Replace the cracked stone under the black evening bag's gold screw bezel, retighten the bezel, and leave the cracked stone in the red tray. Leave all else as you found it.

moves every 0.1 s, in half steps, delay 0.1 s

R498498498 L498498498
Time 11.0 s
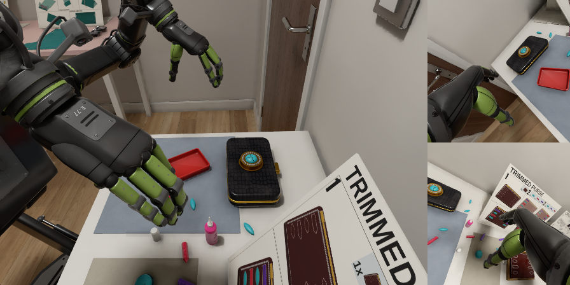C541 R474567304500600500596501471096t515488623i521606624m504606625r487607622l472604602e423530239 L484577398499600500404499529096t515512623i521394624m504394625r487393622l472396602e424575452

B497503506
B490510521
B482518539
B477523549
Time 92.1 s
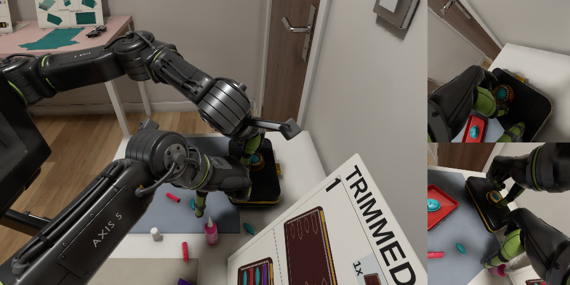C541 R501607331502600502584497554070t515488623i516602625m506544574r490540566l479539559e437567253 L517605355500600500453500412030t515484624i515423625m506456574r490460565l478461559e456556392

L500498500500590500500t500495499i500505499m500500499r500500499l501500499e491488596
R494510499i500489502 L500498502498606500500t500491499i501510499m500500497r500500497l501500497
L498498502500610500500t500489499i502511499
R496512500 L500498502500612500500t499488498i501512498m500500497r500500497e477512596
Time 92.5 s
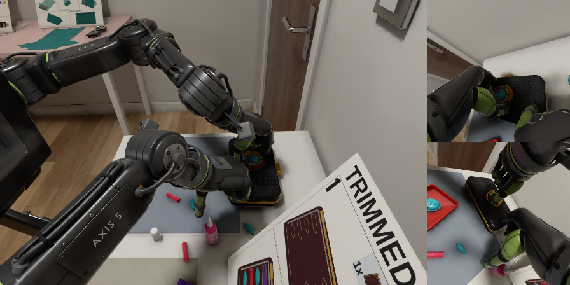C541 R501607331502600502584497554070t515488623i515601625m506544574r490540566l479539559e437567253 L517605355500600500408500460029t516484624i515424625m506456572r490460564l479460557e455555408

R496512498 L500498502500608500500t500487498m500500497r500500497l500500498
L500498502498602498500m500500497l500500498
L500498502498592498500t499488498m500500497r500500497l500499498
L502498502498588500500m500500497r500500497l501499498
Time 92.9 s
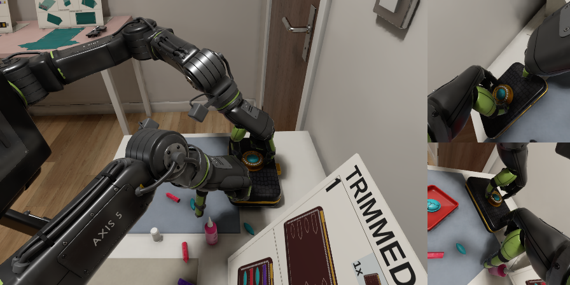C541 R501607331502600502584497554070t515488623i515601625m506544574r490540566l479539559e437567253 L517605355500600500407500537028t516483624i515424625m506456568r491460560l479460555e451559426

L502498500500586500500e502526502
L502498502500584498500m500500497r499499498l500499498
L502498502498580500500
Ri501490502 L500498500498570500500t498490499i501509499
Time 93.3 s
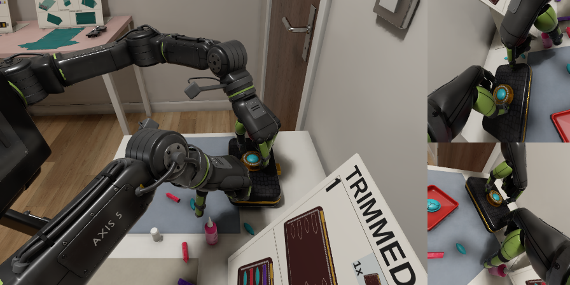C541 R501607331502600502584497554070t515488623i515601625m506544574r490540566l479539559e437567253 L517605355500600501447500585028t517483624i515424625m506456565r490460558l479459552e451565427

L500498500498540500500t499497500i500504500m500500501r501500500
L500498500500504500500t500501500i500499500r501501501l501501501
L500498500500464502500t500503500i500498500
L500498500500432502500i500498500e484474534
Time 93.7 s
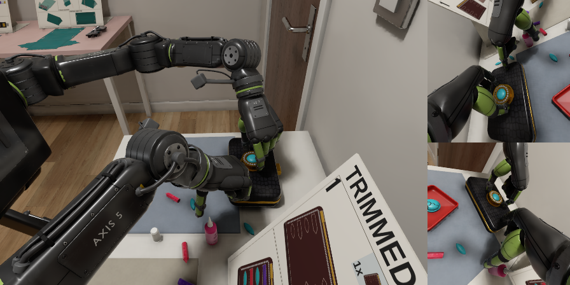C541 R501607331502600502584497554070t515488623i515601625m506544574r490540566l479539559e437567253 L517605355500600500465500594030t517484624i515423625m506456565r491460558l479459553e453568423

L498498500500418500500
R494510497 L498498500500416500500
Ri502491502 L498498498498414502500t499500500m500500503r500500502l500500502
R494512497 L498498498500412502500m500500506r499500503l500501504
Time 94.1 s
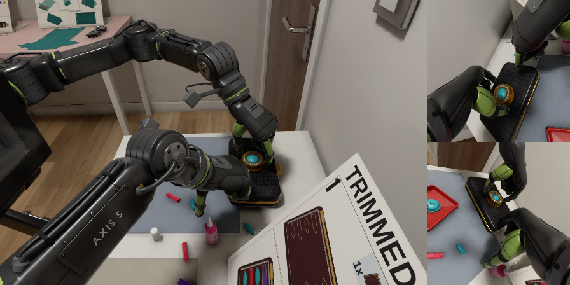C541 R501607331502600502584497554070t515488623i515601625m506544574r490540566l479539559e437567253 L517605355500600500418500557033t517486624i515421625m506456565r491460558l479460553e450561429

L498498498500408500500m500500506r499501503
L498498496500400500500t499500500m500500505l500501504
L498498498500394502500m500500503r500500502l500500502
L498498498500392502500r500500502l500500502
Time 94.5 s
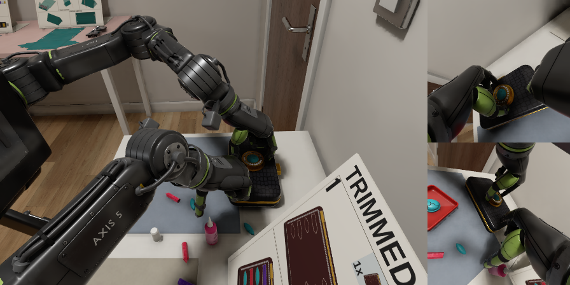C541 R501607331502600502584497554070t515488623i515601625m506544574r490540566l479539559e437567253 L518605355500600499401500488033t515486624i515421625m506457572r490461562l479461558e452556421

L496498498502388502500
L496500498502396502500r500500502
L496500498502414502500t500499500r500499501e507504402
L494500499500440502500t500495500i500505500m500500501r500499502l500500501
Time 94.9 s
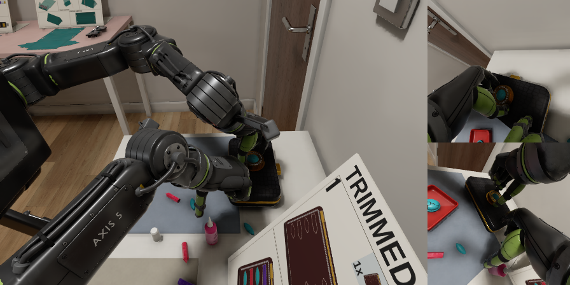C541 R501607331502600502584497554070t515488623i516601625m506544574r490540566l479539559e437567253 L518605355500600499438500422033t515487624i515421625m506456573r490461564l478461559e456556400

L496498500500476500500
L498500502500520500500t500499500i500501500
L498500502502568500500t501496500i501505500m500500499l501500499
R494510499495500506500 L498498500500598500500t500492499i501509499m500500497r500499498l501500497
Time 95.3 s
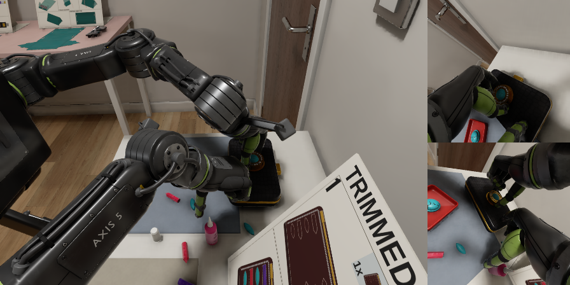C541 R501607331502600502584497554070t515488623i516601625m506544574r490540566l479539559e437567253 L518605355500600500441500419031t516485624i515422626m506457574r490460566l478461560e456556394

L500498500500608500500t500488498i502512498r500500497e484496603
R496512500i500490502 L500498500500612500500i501511498m500500497r500500497l501500497
L498498500500610500500t499487498i501512498m500500497r500500497l501500498
L498496500498606498500m500500497r500500497l500500498e477522576
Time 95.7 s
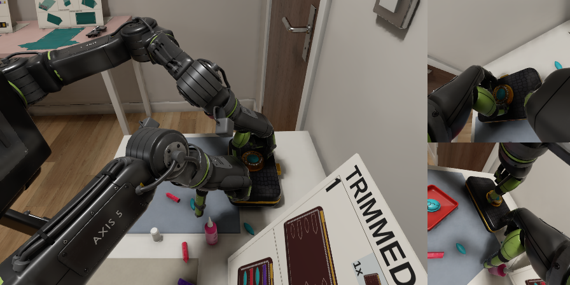C541 R501607331502600501584498554070t515488623i515601625m506544574r490540566l479539559e437567254 L517605355499600501401499487028t516483624i515424625m506456571r490460563l479461556e453555416

L500496502498600498500m500500497r500500497l500500498
L500496502498592500500m500500497r500500497l500500498
L502496500498588500500
L502496500498586498500m500500497r500499498l500499498
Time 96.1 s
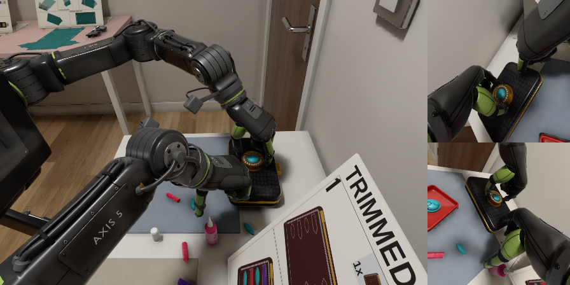C541 R501607331502600501584497554070t515488623i515601625m506544574r490540566l479539559e437567254 L517605355499600501418499557028t516483624i515424625m506456567r491460559l479461554e450561428

L500496502498582498500
L500498500500576500500e514518467
L500498500500560500500t499493499i501508499
R494512495 Lt500499500i500501500m500500501
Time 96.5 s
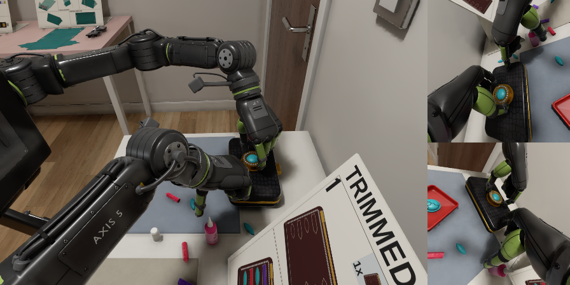C541 R501607331502600501584498554070t515488623i515601625m506544574r490540566l479539559e437567254 L517605355500600501463499593028t516483624i515424625m506456564r491459558l479460552e452567424

Ri502491502 L500498500498490500500t500502500i500498500r500500501l500500501
L500496500500450500500t500503500i500497500
L500496502500424502500i500498500
R494510497 L498498500498418502500e487466523
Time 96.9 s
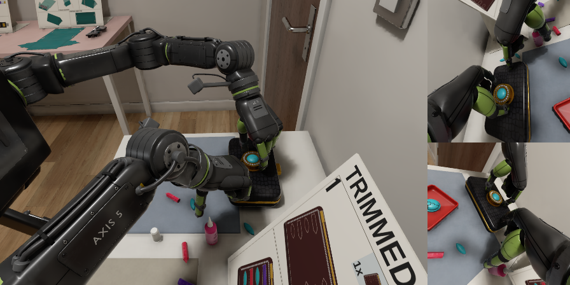C541 R501607331502600501584497554070t515488623i516601625m506544574r490540566l479539559e437567253 L518605355500600500447500585032t516485624i515421625m506456565r491459559l478460553e451566425

L498498498500416500500t499501500m500500502r500501501l500501501
L496498498500414500500t499500500m500500505r500500502l500501504e501476490
L496498496498408500500m500500506r500500502
Ri501490502 L498498498500404502500m500500506r499499504l501500504
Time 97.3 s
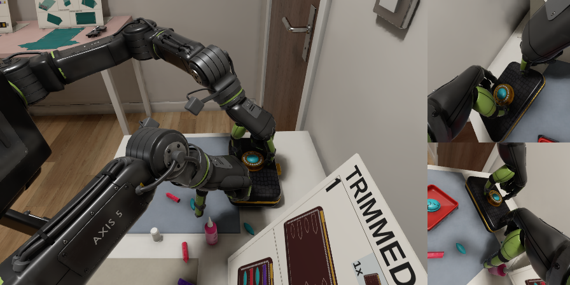C541 R501607331502600501584498554070t515488623i516601625m506544574r490540566l479539559e437567253 L517605355500600500407500536033t516486624i515421625m506457569r491460560l478461555e450560428

L498496498500398502500
L498498498500392500500r499499503e524482414
L498500498502390500500m500500501r500500502l500500501
Ri500490502 L496498498502390502500
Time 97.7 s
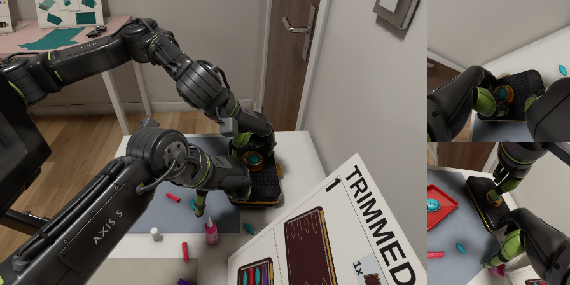C541 R501607331502600501584498554070t515488623i516601625m506544574r490540566l479539559e437567254 L518605355500600499408500461033t515486624i515421625m506457573r490459564l479461558e454556415

L496500498500402502500e512502395
L496500498500420502500r500501501
L494498499500452502500
L494500499500482502500
